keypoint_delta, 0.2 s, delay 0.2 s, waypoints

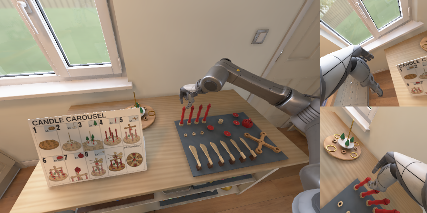R 134 429 510, -2 100 3, -49 -4 87, 17, tips 15 28 134, 17 75 135, 7 47 80, -11 44 71. L -539 162 234, 1 100 0, 41 0 -91, 104, tips 9 10 133, 25 -112 135, 6 -113 135, -11 -113 131. Base. Camera 1388, 0 66 75, 100 0 0

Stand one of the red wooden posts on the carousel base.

R501528500496500504502501492t500503499i500496499m500500499r500499500 L500500500500500499501500500 B500501500
